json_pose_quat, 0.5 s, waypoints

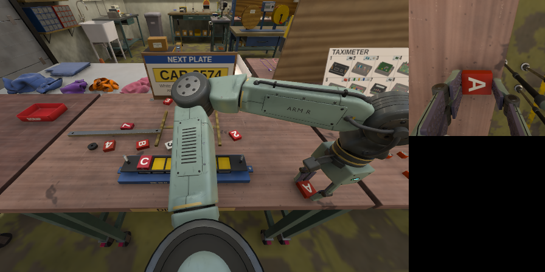R 421 -304 34, 0 0 -100, -99 -13 0, 45. Base. Head 0 45. Camera 238 0 421, 71 0 -71, 0 -100 0
{"arm": {"position": [0.421, -0.304, 0.034], "rotation": [0.002, -0.753, 0.658, 0.001], "gripper": 0.045}, "base": [0.000, 0.000, 0.000], "head": [-0.002, 0.783]}

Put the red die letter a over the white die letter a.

{"arm": {"position": [0.429, -0.253, 0.092], "rotation": [0.002, -0.873, 0.488, 0.000], "gripper": 0.035}}
